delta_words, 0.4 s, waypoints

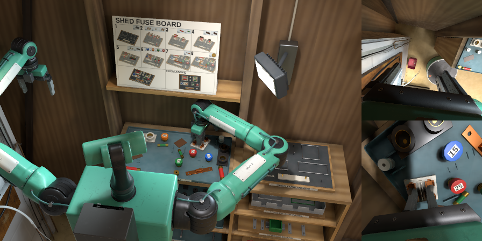R 69 1359 1276, 0 100 0, -49 -1 -87, 21. L -608 1046 1276, 0 100 0, 99 0 -15, 110. Base. Camera 1387, -1 69 72, 100 2 0

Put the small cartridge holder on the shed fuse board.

R right 1 near 1 close 21 L right 0 tipaway 0 B500500500
